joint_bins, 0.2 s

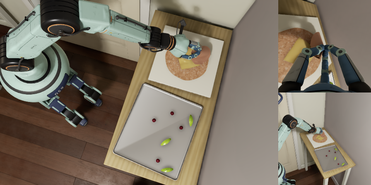R joints -41 30 101 15 -15 42, 524 465 119, 64 53 -56, 77 -50 41, 0, tips 0 -8 148, 5 3 147, -8 6 148. Torso joints 253. Base. Camera 567 -29 1036, -15 20 -97, 82 58 0

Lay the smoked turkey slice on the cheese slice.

125 128 142 131 120 128 0 128 128 128 128 128 128 128 128 128 128 128 128 128
